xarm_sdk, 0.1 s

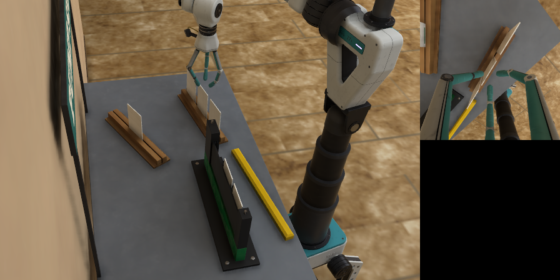R 359 -350 169, 0 0 -100, -100 -2 0, 36, tips 0 -24 200, 21 12 200, -21 12 200. Base. Camera 956 919 1174, -33 -66 -68, -91 40 5
arm.set_servo_cartesian([359.3, -350.0, 168.7, -179.9, 0.0, -88.6])
arm.set_gripper_position(173)
arm.move_thumb(0.0, -24.2, 199.8)
arm.move_index(21.1, 12.0, 199.7)
arm.move_middle(-21.0, 12.0, 199.7)
base.move(0.0, 0.0, 0.0)

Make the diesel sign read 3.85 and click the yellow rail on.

arm.set_servo_cartesian([359.4, -349.4, 162.4, -179.9, 0.0, -88.6])
arm.set_gripper_position(176)
arm.move_thumb(0.0, -24.3, 199.8)
arm.move_index(21.6, 12.1, 199.9)
arm.move_middle(-21.5, 12.2, 199.9)
base.move(0.0, -0.1, 0.0)
